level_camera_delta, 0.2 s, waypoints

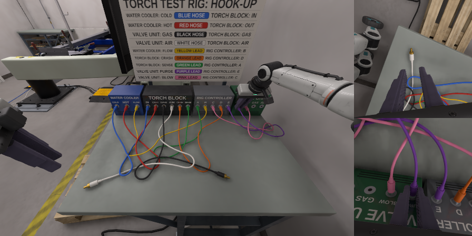R 335 409 570, 0 90 43, -100 0 0, 13. L -327 309 186, 17 98 10, -53 0 85, 27. Base. Head 1 41. Camera 488, 0 65 76, 100 0 0

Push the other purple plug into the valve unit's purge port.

R500503500500500500487 L500500501500500500500 B500500500
